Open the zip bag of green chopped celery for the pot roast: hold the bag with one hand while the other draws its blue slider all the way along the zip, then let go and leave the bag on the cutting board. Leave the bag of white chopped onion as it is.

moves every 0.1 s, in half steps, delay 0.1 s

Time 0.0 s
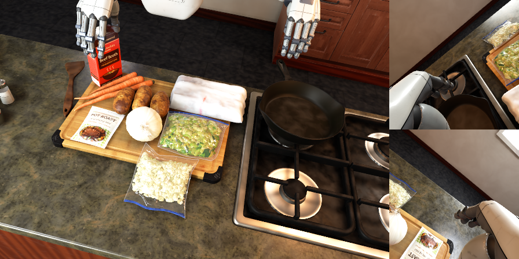C548 R457610420500600500477500403096t515488623i521606624m504606625r487607622l472604602e412581486 L575610437500600500523500597096t515512623i521394624m504394625r487393622l472396602e601608504

hold
Lt507496501i500497499m500499500
Lt537474501i501491496m500491499r500496499
Lt557443487i503475486m500478495r499487495l497496497
Lt549419467i505470479m500461483r497472485l494491493
Lt509413453i504473478m500465479r496470480l490484486
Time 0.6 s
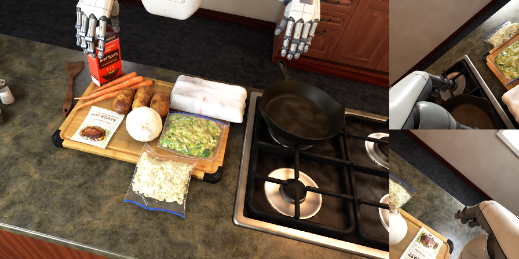C548 R457610420500600500477500403096t515488623i521606624m504606625r487607622l472604602e412581486 L575610437500600500523500597081t565474619i523378616m504377622r487384618l470394602e601608504

Lt485440464l491484485
Lt480470482i501495495m501492492r498491492l495492492
Lt489491495i499500500m500499499l498498497
Lt496506505i493523517m499522516r500511509l499501501
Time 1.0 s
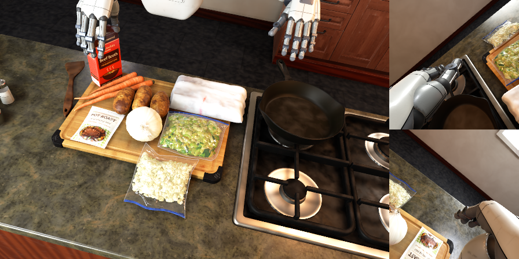C548 R457610420500600500477500403096t515488623i521606624m504606625r487607622l472604602e412581486 L575610437500600500523500597031t561400576i526361603m504347603r483357600l462381590e601608504

Lt493521512i490557525m499576519r502551521l502523513
Lt483535511i494578518m502601483r505590499l510562506
Lt471543501i498560505m503577454r506584459l515575477
Lt473535493m503531455r506547447l511550456
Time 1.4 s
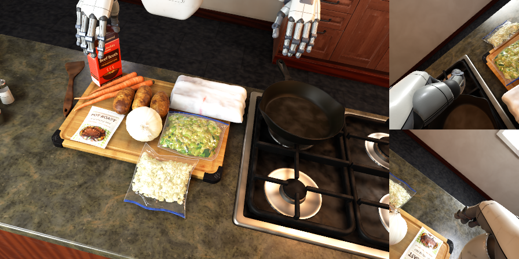C548 R457610420500600500477500403096t515488623i521606624m504606625r487607622l472604602e412581486 L575610437500600500523500597000t546425589i516431629m504442608r486434613l469429604e601608504

R500500500 Lr502511466
Lt493509497i500504499m500501494l503501485
Rt500501500i500499500m500499500r500499500l500499500 Lt496504498i501504499r500500497l501500495
R514504496500498500500t500512501i500488501m500488500r500488500l500491505 L492508498t497503499i501504499
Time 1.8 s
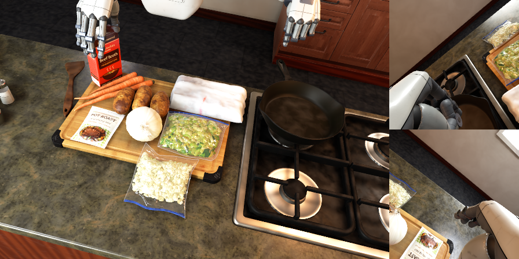C548 R457610420500600500478500403096t515488623i521606624m504606625r487607622l472604602e412581486 L575610437500600500523500597000t524453582i517448626m506456575r490460567l477462561e601608504

R534510489498496500500t500512501i500486501l500492504 L480518497498500502500
R558518483498492498500t500507501i500489500m500488500r500489500 L468532495496500504500
R577526476498488498500t500506500m500495500l501495502 L456544495494498504500
R587534472496488498500t500503500i500499500m500501500r500496500 L450550495494498504500
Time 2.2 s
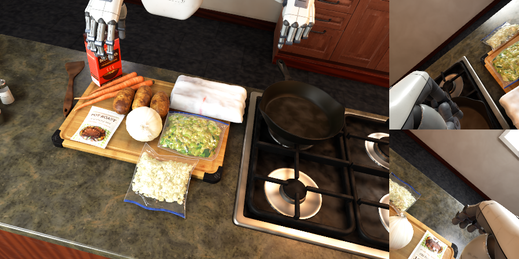C548 R466612417501600499482499402078t515499625i521591625m504593625r488593622l473594608e420582482 L570615436498600498523502597000t521456581i517452625m506456574r490460566l478461559e600613505

R589540472496488496500t500510501i500496501m500499500r500498500 L448550493494500504500
R585546474496486496500t500501500i500499500m500499500 L448550493494500504500
R579554474496486498500t500506500i500496500m500497500 L448548493494500506500
R573562476496488498500t500497500i500502500 L446550493494498506500
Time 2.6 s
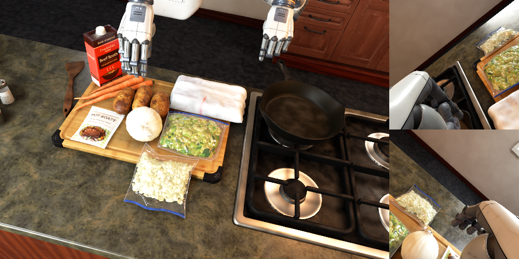C548 R485622411503600497492497400070t515506625i521588626m504592625r488591622l473591609e433587477 L559626435496600494522507597000t521456581i517452625m506456574r490460566l478461559e597620507

R569570476496488496500t500497500 L448550493494498504500
R559576478494488496500e542530493 L448550493494500504500
R550582481494486496500 L448550493494500504500
R538588485496486496500 L448550493492500506500
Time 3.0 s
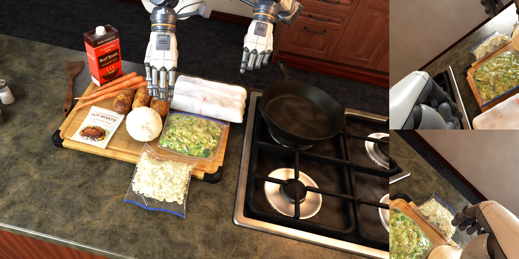C548 R499637406505600494501494400072t515503625i521590626m504590625r488591622l473591609e443594475 L547637434492599490521512597000t521456581i517452625m506456574r490460566l478461559e595624507

R530594487496488496500 L448550493492498506500
R520582489496490498500e516552506 L454544495
R510560496496492498500 L468530495496500502500
R502536498498496498500 L482518496
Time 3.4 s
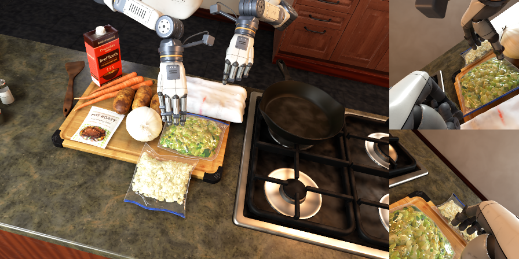C548 R505656403507599493510492401072t515503625i521590626m504590625r488591622l473591609e447604476 L537647432489598486520516597000t521456581i517452625m506456574r490460566l478461559e592630506

R500514498 L492506500
hold
hold
R500502500
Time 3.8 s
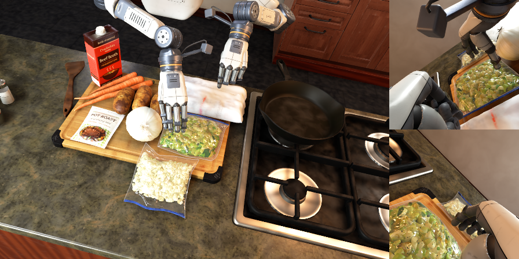C548 R505659403508599492511491401072t515503625i521590626m504590625r488591622l473591609e447605476 L535648432488598485520517597000t521456581i517452625m506456574r490460566l478461559e592630506

R500516500
R500534500
R500546500
R500548500
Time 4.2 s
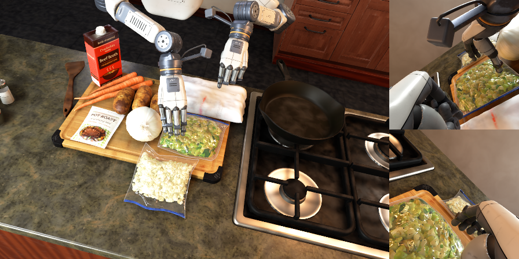C548 R505665403508599492511491401072t515503625i521590626m504590625r488591622l473591609e448608476 L535648432488598485520517597000t521456581i517452625m506456574r490460566l478461559e592630506

R500540500
R500530500
R500526498500500498500t500503500i500499500m500499500r500495500l499497501
R502524496502500496500t500508500i500496500m500497500
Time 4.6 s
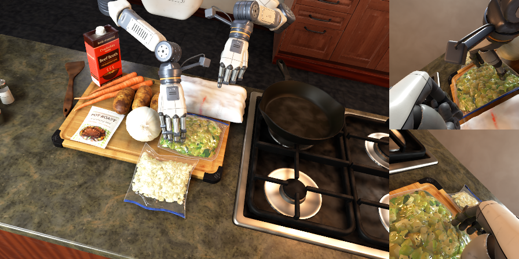C548 R505671403509599491511491401072t515503625i521589626m504590625r488590622l473590609e450611477 L535648433488598485520517596000t521456581i517452625m506456574r490460566l478461559e592630506

R508520490502502492500t501513500i500494500m500496500r500495500l500497500
R512518484502502488500t500511500m500496500r500496500l500499499
R515516480502504484500t501509500i500498500r500496500l500499499
R519514476501504480500t502507500m500498500r500496500l499500499
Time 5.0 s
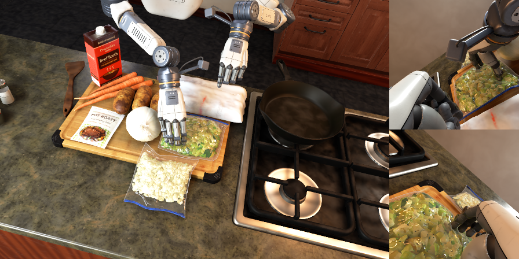C548 R507672400516598492509491401066t512504624i521583626m504586625r488584622l474583611e454613478 L535648433488598485520517596000t521456581i517452625m506456574r490460566l478461559e592630506

R521514473501504480500t503507500l499500498
R519514478502504482500t504507501i500503500
R512520490r500498500
R504526498500500496500t504507501
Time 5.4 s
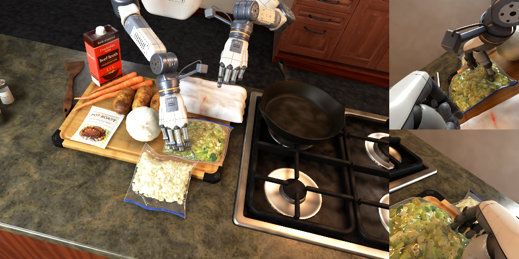C548 R510673396527596493506491401068t511501624i520582625m504585625r488582621l473582609e461614479 L535648433488598485520517596000t521456581i517452625m506456574r490460566l478461559e592630506

R500528502500498498500
R498530504t503507501i501503500
hold
R500524504502500500500
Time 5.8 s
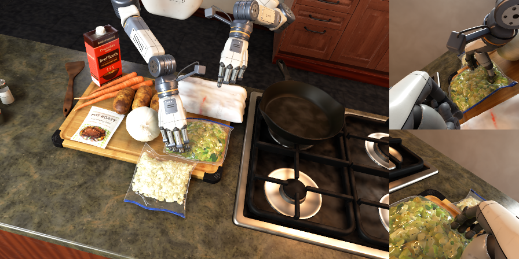C548 R510674396528596493507490401068t513502624i521584625m504585625r488581621l473583609e460615479 L535648433488598485520517596000t521456581i517452625m506456574r490460566l478461559e592630506

Rt502506500
hold
hold
hold
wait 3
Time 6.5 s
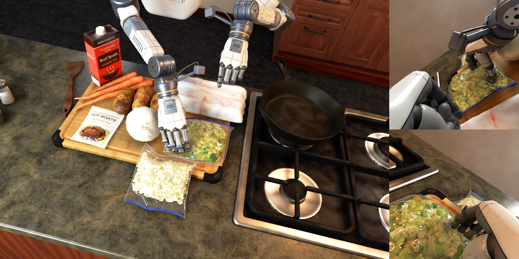C548 R510674396528596493507491401067t514504624i521585625m504586625r488581621l473582609e460615479 L535648433488598485520517596000t521456581i517452625m506456574r490460566l478461559e592630506

hold
Rl500499500
hold
hold
hold
hold
Rr499499500
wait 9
Ri499500500
hold
Rm500499500l500499500
hold
Ri501500500
hold
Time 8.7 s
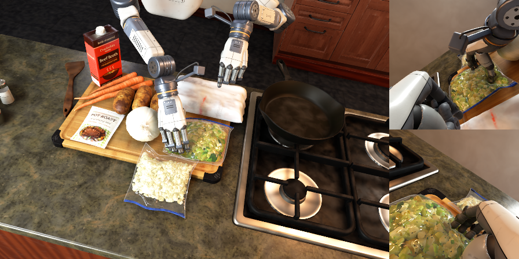C548 R510674396528596493507490401065t513505624i521585625m504585625r487580621l473581609e460615480 L535648433488598485520517596000t521456581i517452625m506456574r490460566l478461559e592630506

R502520504t502504501
hold
hold
hold
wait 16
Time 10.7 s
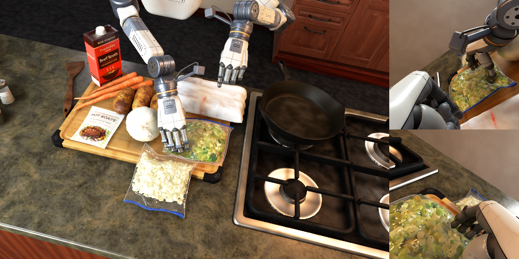C548 R509674396528596493507491401065t513505624i521585625m504585625r487580621l473581609e459615479 L535648433488598485520517596000t521456581i517452625m506456574r490460566l478461559e592630506

hold
hold
hold
hold
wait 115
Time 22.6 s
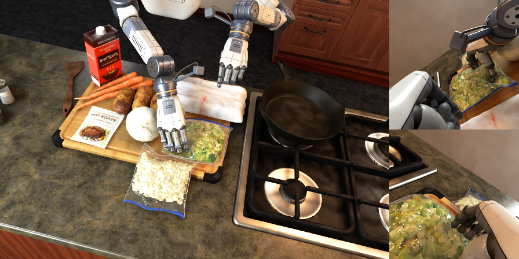C548 R509674396528596493507491401065t512505624i521585625m504585625r487580621l473581609e459615479 L535648433488598485520517596000t521456581i517452625m506456574r490460566l478461559e592630506

hold
hold
hold
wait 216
L486510504502500504500
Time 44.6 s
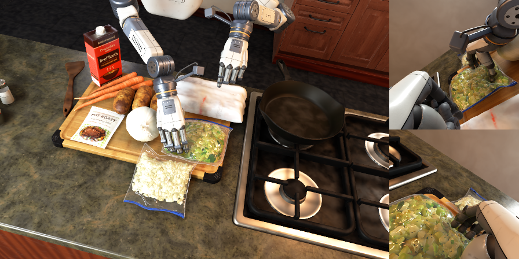C548 R509674396528596493507490401065t512505624i521586625m504585625r487580621l473581609e459615479 L535648433488598485520517596000t521456581i517452625m506456574r490460566l478461559e592630506

L470520513504500508500
L452528515506500510500
L438534514510500512500
L432536504510500514500
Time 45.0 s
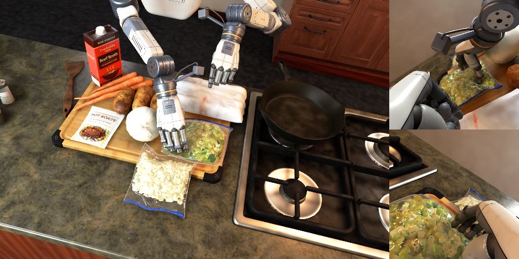C548 R509674396528596493507490401065t512505624i521586625m504585625r487580621l473581609e459615479 L525653436482598489519514597000t521456581i517452625m506456574r490460566l478461559e587636505

L430536492508502514500
L431536478508502514500
L437536464510502514500
L451536447510500514500
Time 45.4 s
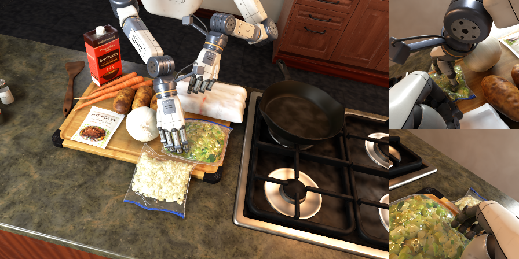C548 R509674396528596493507490401065t512505624i521586625m504585625r487580621l473581609e459615479 L510660433472596496518509598000t521456581i517452625m506456574r490460566l478461559e576644498

L463538441508500514500
L481532448506500512500
L495524462504500508500
L501514478
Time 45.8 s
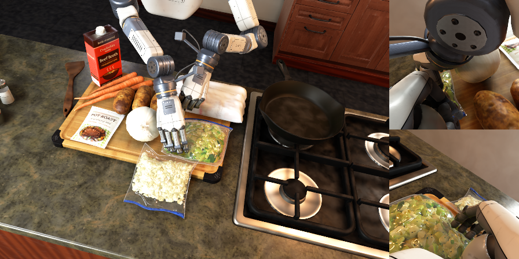C548 R509674396528596493507490401065t512505624i521586625m504585625r487580621l473581609e459615479 L504667423465594502518505598000t521456581i517452625m506456574r490460566l478461559e569646493

L502506492500500502500
hold
hold
hold
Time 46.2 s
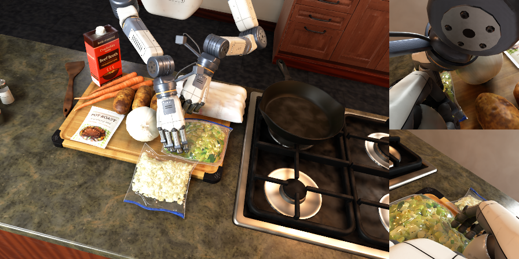C548 R509674396528596493507490401065t512505624i521586625m504585625r487580621l473581609e459615479 L504667422464593502518505598000t521456581i517452625m506456574r490460566l478461559e569646493

hold
L504504496
L504504494
hold
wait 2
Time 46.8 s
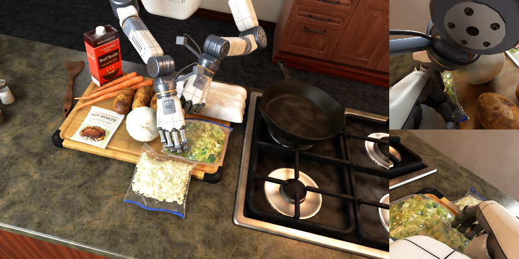C548 R509674396528596493507491401065t512505624i521586625m504585625r487580621l473581609e459615479 L504667421464593501518505598000t521456581i517452625m506456574r490460566l478461559e569646493

hold
hold
hold
hold
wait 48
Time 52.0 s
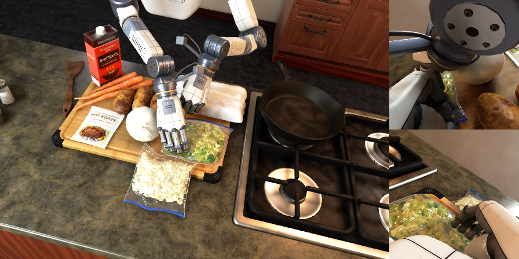C548 R509674396528596493507490401066t512505624i521586625m503585625r487580621l473581609e459615479 L504667422464593501518505598000t521456581i517452625m506456574r490460566l478461559e569646493

hold
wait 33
L490508496
L480514497
L478520497
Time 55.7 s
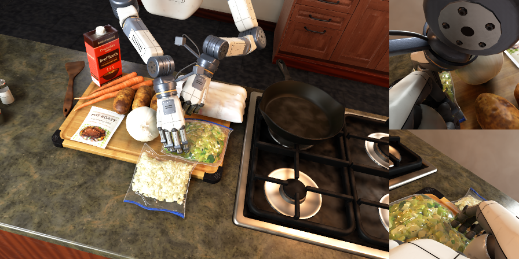C548 R509674396528596493507490401066t512505624i521586625m503585625r487580621l473581609e459615479 L502669422464593502518505598000t521456581i517452625m506457573r490460566l478461559e567647493

L480522497
L490522496
L496522496m500499502
L502516496m500498502
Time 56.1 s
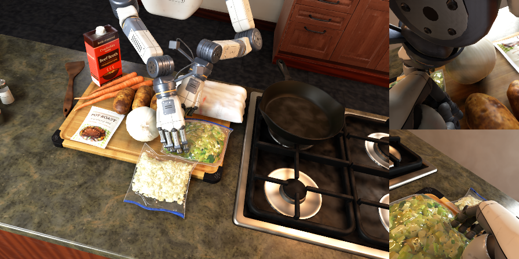C548 R509674396528596493507491401066t512505624i521586625m503585625r487580621l473581609e459615479 L499672422464593501518506598000t521456581i517452625m506457574r490460566l478461559e565648493

L504510494
L510506492
L518506490502500498500
L526502487500502494500
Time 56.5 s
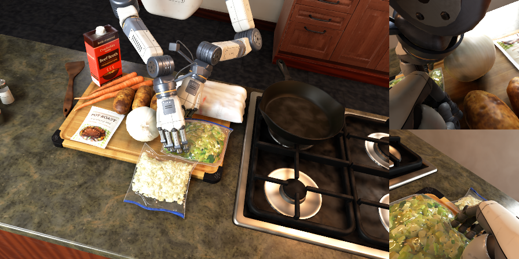C548 R509674396528596493507491401065t513506624i521586625m503585625r487580621l473581609e459615479 L500674422464593501518506598000t521456581i518452625m506456574r490460566l478461559e566648494

L534500487496504488500
L538498485494504482500
L540498485493504478500i499500500
L544496483489506478500
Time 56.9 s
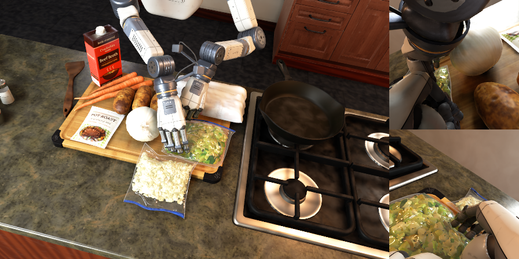C548 R509674396528596493507491401063t516508625i521587625m503585625r487580621l473581609e460615480 L506674420475597498522508597000t521456581i518454624m506457574r490460566l478461559e569646493

L544496481489506478500i499498501
L546500483489506478500i499496501
Rr500500501 L546500483492504482500i499495502m500501499
L534504487496502488500
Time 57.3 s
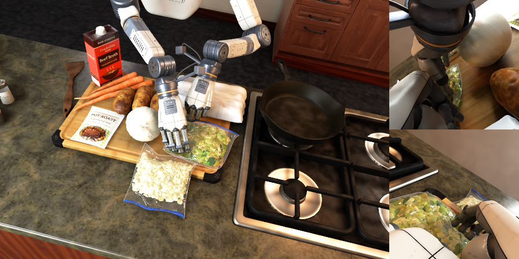C548 R510675396529596492506490401064t521507625i521588625m503585625r487579621l473581609e460615480 L514673418487599491528512595000t521457581i518456623m506456575r490460566l478461559e573643493

L520504491498500494500
Li498494502
Li498494502
Li498493502
hold
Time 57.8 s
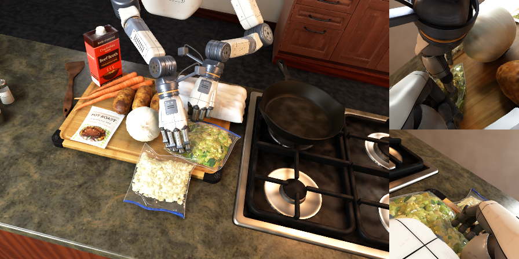C548 R511675396529595492506490401064t522507625i521588625m503585625r488578621l473581609e460615480 L515673418489599490529513595000t521456581i517454624m506456574r490460566l478461559e573643493

Li498493502
L510504494
Li498493502
hold
hold
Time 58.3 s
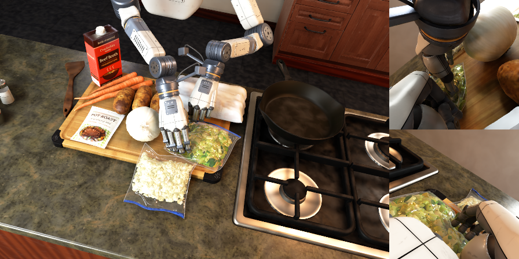C548 R511675396529595492506490401064t522507625i521587625m503584625r488578621l473581609e460615480 L515673417489599490529513595000t521456581i517450625m506456574r490460566l478461559e574643493

Li499497501
hold
Li499498501
hold
Li499499500
hold
hold
hold
hold
hold
hold
hold
Li499496501
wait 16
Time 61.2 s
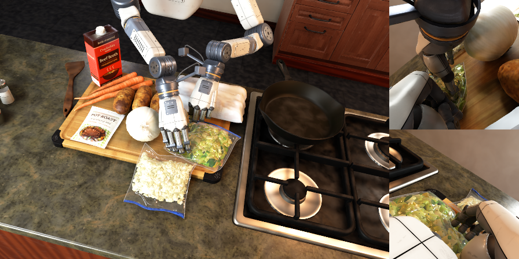C548 R510675396529595492506490401063t522508625i521587625m503584625r488578621l473581609e460615480 L516673417490599490529513595000t521456581i517452625m506456574r490460566l478461559e574643493

hold
hold
Li499496501
hold
hold
hold
hold
hold
hold
Li499495501
hold
hold
Li499494501
hold
Li498493501
Li499494501
hold
hold
Li499494501
Li498493501
hold
hold
hold
Li498493501
hold
Li498493501
Li498493501
Li498492501
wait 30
R498518504
R496524504502494502500 Li499494501
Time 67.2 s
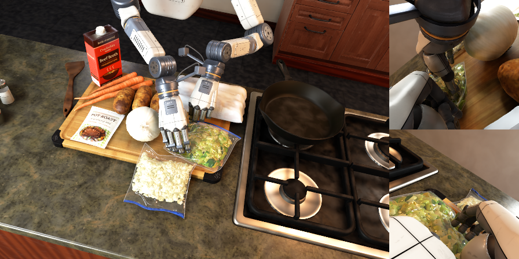C548 R510675396528596492506490401063t522508625i521587625m503584625r487578621l473581609e460615480 L516673417490599490529513595000t521456581i517450625m506456574r490460566l478461559e574643493

R494528504500492500500
R494532504500492502500
R492536504500494502500 L504504494
L512504494
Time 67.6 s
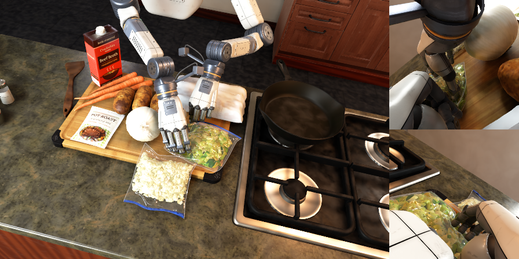C548 R510675396529595491510488401063t525507624i521587625m503584624r488578621l473581609e460616480 L516673417490599490529513595000t521456581i517450625m506456574r490460566l478461559e574643493

R502504496502500502500 L500502496
R502502496502502502500 Li499493501
Li499494501
hold
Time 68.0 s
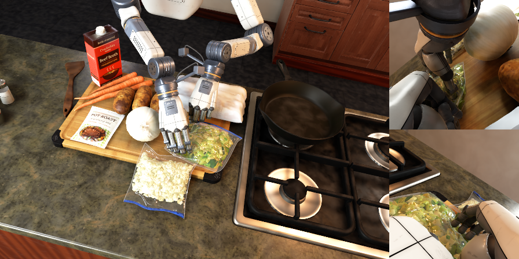C548 R511674395530595491509488401064t523506625i521587625m504584625r487580622l473581609e460615480 L516673417490599490529513595000t521456581i517450625m506456574r490460566l478461559e574643493

hold
hold
hold
hold
hold
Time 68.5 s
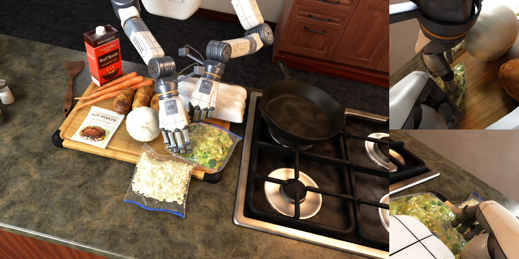C548 R511674396530595491509488401064t522507625i521587625m504584625r487580622l473581609e460615480 L516673417490599490529513595000t521456581i517450625m506456574r490460566l478461559e574643493

hold
hold
hold
hold
hold
hold
hold
hold
hold
Li498493501
hold
hold
hold
hold
hold
hold
hold
hold
hold
hold
hold
hold
hold
hold
hold
hold
Li499493501
hold
hold
hold
hold
hold
hold
hold
hold
hold
hold
hold
hold
hold
hold
hold
hold
hold
hold
hold
hold
hold
hold
hold
hold
hold
hold
Li498494501
hold
hold
hold
hold
hold
hold
hold
hold
hold
hold
hold
hold
hold
hold
hold
Li498493501
hold
hold
hold
hold
hold
hold
hold
hold
hold
hold
hold
hold
hold
hold
hold
hold
hold
hold
hold
hold
hold
hold
hold
Li499492501
hold
hold
hold
hold
hold
hold
hold
hold
Li498493501
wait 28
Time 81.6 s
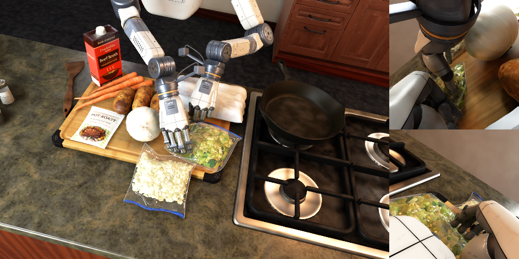C548 R511674396530595491509488401064t522507625i521586625m504585625r487579622l473581609e460615480 L516673417490599490529513595000t521456581i517450625m506456574r490460566l478461559e574643493

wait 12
R494514502 L498498498
R492520502 L496490498
R492522502 L498482500
R492524502 L504476502
R492524502 L516478502i499496501
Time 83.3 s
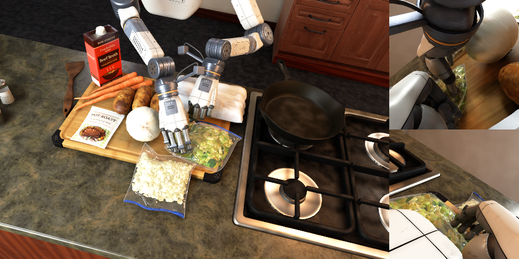C548 R511675396530595491509487401064t522507624i521586625m504585625r487579622l473581609e460616480 L516670418490599490529513595000t521456581i517448626m506456574r490460566l478461559e574642492

L522482499i500502499
L516490498i501504499
L506498498
hold
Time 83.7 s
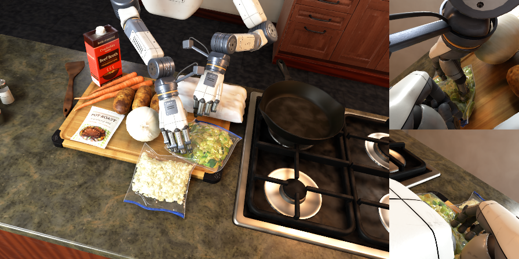C548 R511675396531595491509488401064t523507624i522586625m504585625r487579622l473581609e460616480 L519666418490599490529513595000t521456581i517452625m506456574r490460566l478461559e577640493

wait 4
L498504496
hold
hold
hold
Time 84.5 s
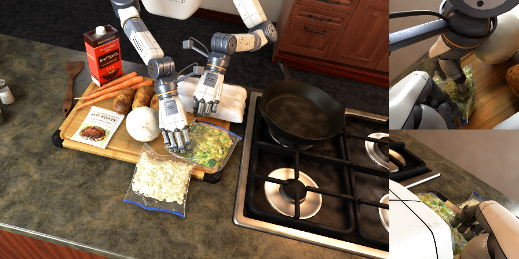C548 R511675396530595491509488401064t523507624i521586625m504585625r487579622l473581609e460616480 L519667418490599490529513595000t521456581i517452625m506456574r490460566l478461559e576640493

hold
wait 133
Rt492506500i500496500m500497500
Rt494521498i499489500m500494500
Rt495536494i499481499m500490499
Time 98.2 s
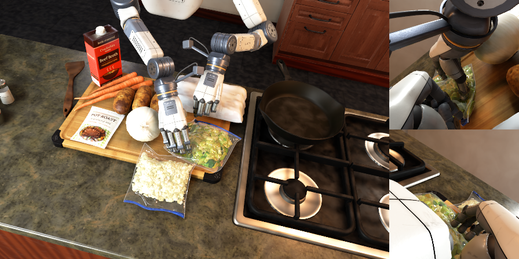C548 R511675396530595491509488401063t523507624i521586625m504584625r487579622l473581609e460616480 L519667418490599490529513595000t521456581i517452625m506456574r490460566l478461559e576640493

Rt497546488i499474497m501487498r500499500l500499500
Rt497543486i500474495m501486497r500496500l500496500
Rt496533489m500487498r500492500l500492500
Rt495518495i500482497m500489499r500491500l500491500
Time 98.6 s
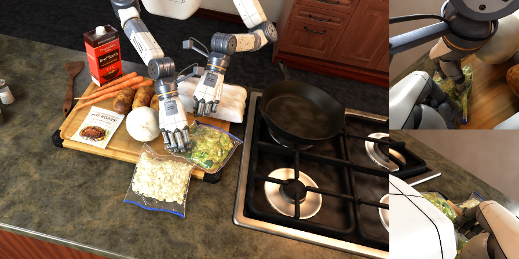C548 R511675396530595491509487401028t523532621i521575625m504575624r488577621l473578609e460616480 L519667418490599490529513595000t521456581i517452625m506456574r490460566l478461559e576640493

Rt495506499i500487499m500492500r500491500l500492500
Rt495502500i500490499r500498500l500494500
Rt494500501i500492499m500495500r500498500l500495500
Rt494498501i500494499m500496500
